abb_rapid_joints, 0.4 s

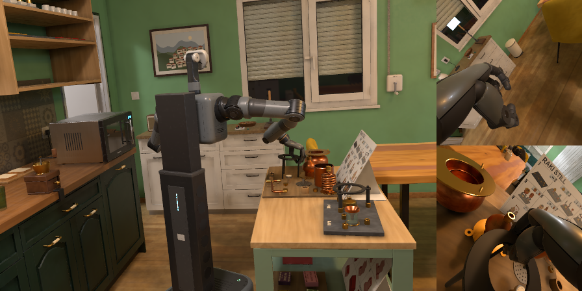R joints 35 84 -71 128 31 -89 133, 461 -373 890, 2 -6 -100, 40 -92 6, 0, tips 16 40 121, 24 50 123, 6 56 124, -13 49 121. L joints 10 38 10 126 39 -97 13, 521 350 1056, 0 0 -100, -100 9 0, 17, tips 17 -23 108, 26 -69 109, 6 -44 75, -13 -40 67. Torso joints 699. Base. Camera -1621 -1286 1464, 80 56 -20, 56 -83 -8
T_ROB_R: MoveAbsJ [35.0,84.1,-70.9,128.3,30.8,-89.4,133.4], vmax, fine, tool0;
T_ROB_R: g_MoveTo 0.0;
T_ROB_R: Set_thumb [16.1,39.9,120.8];
T_ROB_R: Set_index [23.8,50.5,123.2];
T_ROB_R: Set_middle [5.6,56.0,123.7];
T_ROB_R: Set_ring [-12.7,49.1,121.2];
T_ROB_L: MoveAbsJ [10.3,37.7,9.7,126.1,39.5,-96.9,13.5], vmax, fine, tool0;
T_ROB_L: g_MoveTo 16.8;
T_ROB_L: Set_thumb [17.3,-23.3,108.1];
T_ROB_L: Set_index [26.0,-69.2,108.7];
T_ROB_L: Set_middle [5.6,-44.0,74.7];
T_ROB_L: Set_ring [-13.1,-40.4,66.5];
Set_torso [698.7];
Set_base [0.0,0.0,0.0];

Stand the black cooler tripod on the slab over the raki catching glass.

T_ROB_R: MoveAbsJ [35.5,85.6,-69.7,129.8,32.6,-89.7,132.7], vmax, fine, tool0;
T_ROB_R: Set_thumb [19.8,59.3,112.8];
T_ROB_R: Set_index [22.9,35.3,116.0];
T_ROB_R: Set_middle [5.6,46.6,119.0];
T_ROB_R: Set_ring [-12.4,49.1,121.2];
T_ROB_L: MoveAbsJ [10.1,37.7,9.8,126.2,39.5,-96.9,13.4], vmax, fine, tool0;
T_ROB_L: Set_thumb [17.4,-22.6,108.1];
T_ROB_L: Set_index [26.0,-68.7,108.6];
T_ROB_L: Set_middle [5.6,-44.0,74.8];
T_ROB_L: Set_ring [-13.3,-40.2,66.0];
